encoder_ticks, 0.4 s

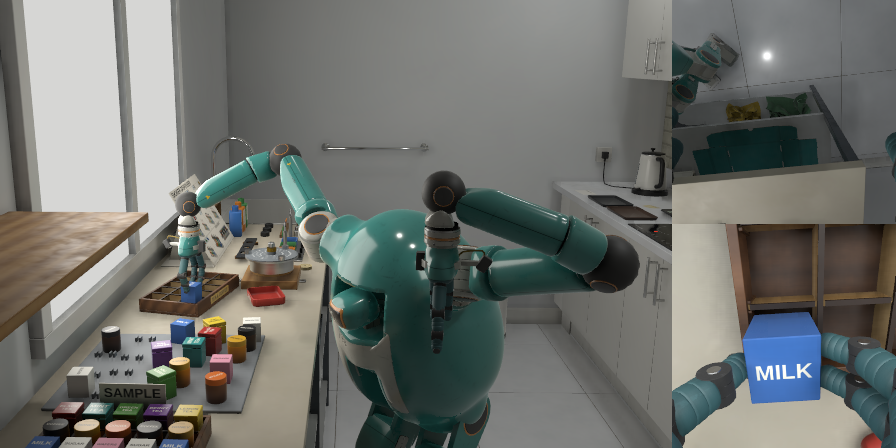R joints 73 136 -89 102 -61 63 -60, 221 -646 85, 1 -1 -100, -81 -59 0, 40, tips 0 -29 145, 12 28 146, -12 28 147. L joints 127 117 -71 129 -53 110 88, 267 359 272, -1 0 -100, 76 65 0, 126, tips 0 75 145, 12 -74 147, -12 -74 147. Torso joints 441. Base. Camera 1132 1156 722, -61 -76 -23, -78 62 0
2874,3595,1036,3204,1354,2767,1367,40,0,-29,145,12,28,146,-12,28,147,3496,3376,1235,3521,1447,3296,3046,126,0,75,145,12,-74,147,-12,-74,147,441,0,0,2048

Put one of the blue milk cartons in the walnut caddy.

2886,3575,990,3208,1338,2726,1374,25,0,-20,143,12,21,146,-12,22,145,3496,3376,1235,3521,1448,3296,3046,126,0,75,145,12,-74,147,-12,-74,147,441,0,0,2048
